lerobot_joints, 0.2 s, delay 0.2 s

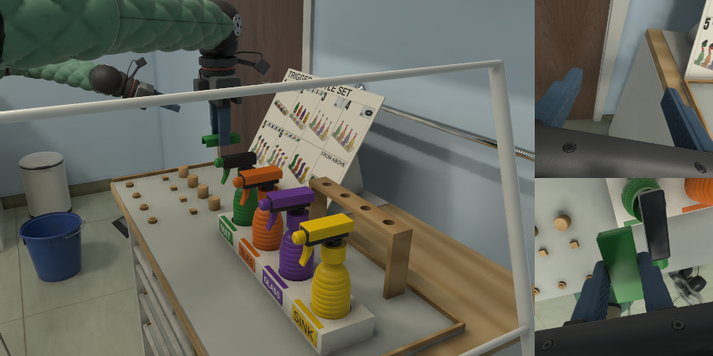R joints 117 32 -107 99 -68 85 44, 770 -69 218, 0 -1 -100, 32 -95 1, 28. L joints 85 96 -88 138 27 -51 -106, 647 503 148, 91 10 -40, 12 -99 1, 78. Torso joints 567. Base. Camera 751 -970 498, 11 92 -38, 99 -12 0
{"right_j1.pos": 117.2, "right_j2.pos": 31.7, "right_j3.pos": -107.4, "right_j4.pos": 98.8, "right_j5.pos": -68.1, "right_j6.pos": 84.8, "right_j7.pos": 43.9, "right_grip.pos": 26, "left_j1.pos": 85.1, "left_j2.pos": 95.6, "left_j3.pos": -88.1, "left_j4.pos": 137.5, "left_j5.pos": 26.5, "left_j6.pos": -51.4, "left_j7.pos": -106.5, "left_grip.pos": 71, "t1.pos": 567.0, "forward.pos": 0.0, "left.pos": 0.0, "turn_left.pos": 0.0}

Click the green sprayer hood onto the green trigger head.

{"right_j1.pos": 116.1, "right_j2.pos": 32.3, "right_j3.pos": -107.6, "right_j4.pos": 95.6, "right_j5.pos": -68.9, "right_j6.pos": 85.6, "right_j7.pos": 39.9, "right_grip.pos": 0, "left_j1.pos": 85.1, "left_j2.pos": 95.6, "left_j3.pos": -88.1, "left_j4.pos": 137.6, "left_j5.pos": 26.5, "left_j6.pos": -51.4, "left_j7.pos": -106.5, "left_grip.pos": 71, "t1.pos": 567.0, "forward.pos": 0.0, "left.pos": 0.0, "turn_left.pos": 0.0}
